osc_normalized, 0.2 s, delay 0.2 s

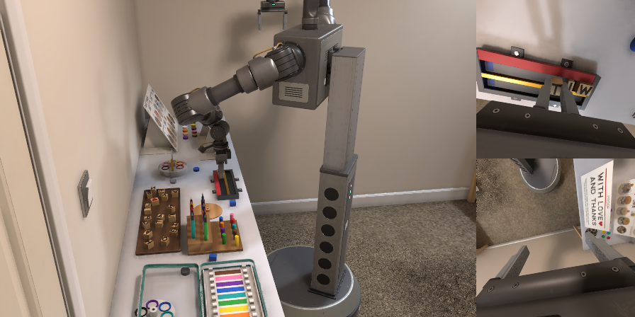R 343 -352 1389, 0 0 -100, 84 54 0, 110. L 366 176 824, 0 0 -100, 54 -84 0, 19. Base. Camera -449 1698 1706, 39 -82 -42, -90 -43 -1

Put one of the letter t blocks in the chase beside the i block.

[0.000, 0.000, 0.000, 0.000, 0.000, 0.000, -1.00, 0.001, 0.003, -0.017, 0.000, 0.000, 0.000, 1.00, 0.000, 0.000, 0.000]
